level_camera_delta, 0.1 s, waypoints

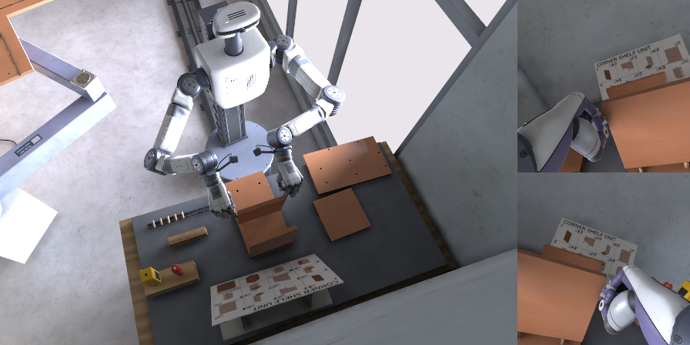R -84 1217 409, 41 86 -30, 12 -37 -92, 0, tips 21 44 80, 17 50 125, 7 44 74, -10 41 66, -23 39 60. L 97 1217 476, -10 86 -50, -53 38 76, 0, tips 21 -44 80, 17 -50 125, 6 -44 74, -10 -40 66, -22 -39 60. Base. Camera 1412, 0 90 43, 100 0 0

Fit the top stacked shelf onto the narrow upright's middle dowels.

R507499504500498499500t500500501i501498499m500500500r500500501l500500501 L491498500500502501500t500500500i500502499m500500500r500500501l500500500 B500500500
